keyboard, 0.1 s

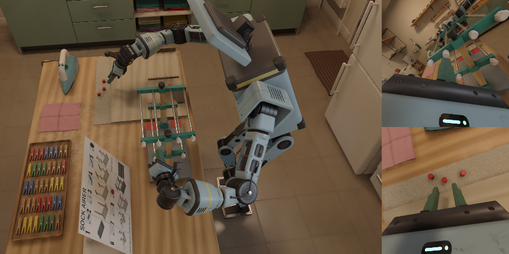R -422 1307 1471, -58 82 -2, -3 0 100, 32. L -105 1117 831, -22 7 97, 64 76 9, 0. Base. Camera 1384, 1 76 65, 100 -2 0

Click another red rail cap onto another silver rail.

R> a3 f4 s1
